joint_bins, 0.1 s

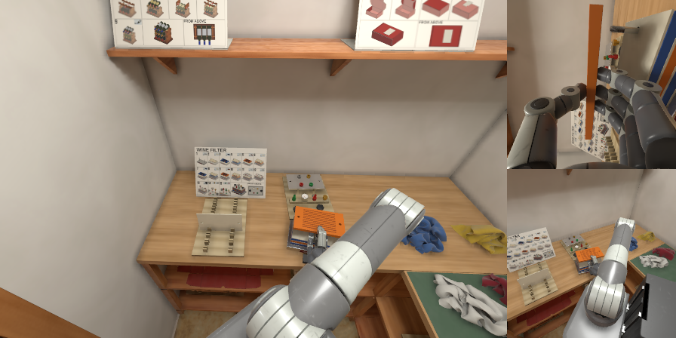R joints 87 78 2 133 85 140 -76, 275 -421 1028, 68 -73 -6, -5 4 -100, 8, tips 0 -17 176, 30 14 177, 0 14 178, -30 14 178. Torso joints 975. Base. Head -35 41. Camera 10 108 1853, 62 -43 -66, -57 -82 0

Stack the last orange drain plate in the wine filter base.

129 129 129 127 127 129 127 0 128 128 128 128 128 128 128 128 128 128 128 128 128 128 128 128 128 128
